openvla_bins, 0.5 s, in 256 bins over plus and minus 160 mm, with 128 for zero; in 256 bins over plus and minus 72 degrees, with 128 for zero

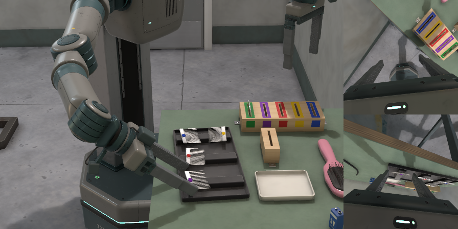R 32 139 1258, 77 48 41, -18 -45 87, 84. L 368 -164 1607, 3 88 48, -67 37 -64, 128. Camera 759, -3 -88 -48

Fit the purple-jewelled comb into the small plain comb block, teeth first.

128 128 128 128 128 128 88 128 128 128 128 128 128 255
